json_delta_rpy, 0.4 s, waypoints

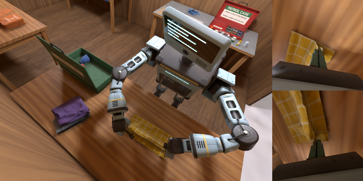R 544 -110 39, -35 1 -94, 94 5 -35, 2. L 496 200 38, -15 1 -99, 96 24 -14, 2. Base. Camera 822 49 941, -53 -26 -81, -57 81 11

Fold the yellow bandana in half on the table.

{"right": {"position": {"x": 11.1, "y": 0.9, "z": -8.9}, "rotation": {"roll": -0.2, "pitch": 2.9, "yaw": 0.0}, "grip": 0.00}, "left": {"position": {"x": 9.4, "y": 1.9, "z": -8.1}, "rotation": {"roll": 0.3, "pitch": 1.4, "yaw": 2.1}, "grip": 0.00}}
